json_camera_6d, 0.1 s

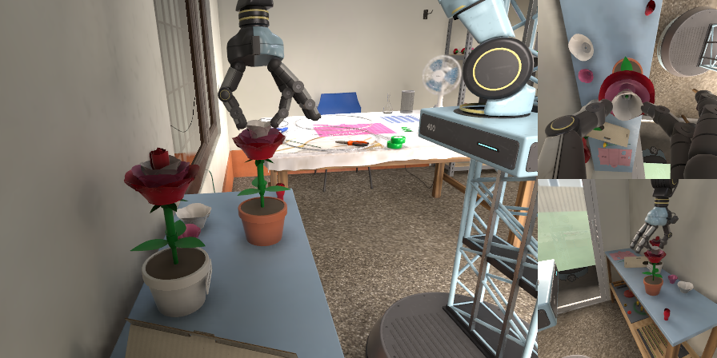R -21 -127 742, 4 97 23, 100 -5 5, 47, tips 0 -37 176, 30 113 166, 0 34 178, -30 113 166. Camera 1213, -4 -94 -34
{"arm": {"position": [-0.021, -0.127, 0.742], "rotation": [-0.058, -0.226, 0.972, 0.997, -0.055, 0.046], "gripper": 0.047, "thumb": [0.000, -0.037, 0.176], "index": [0.030, 0.113, 0.166], "middle": [0.000, 0.034, 0.178], "ring": [-0.030, 0.113, 0.166]}}

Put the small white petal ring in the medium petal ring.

{"arm": {"position": [-0.021, -0.122, 0.744], "rotation": [-0.058, -0.226, 0.972, 0.997, -0.054, 0.047], "gripper": 0.049, "thumb": [0.000, -0.038, 0.176], "index": [0.030, 0.113, 0.166], "middle": [0.000, 0.035, 0.178], "ring": [-0.030, 0.113, 0.166]}}
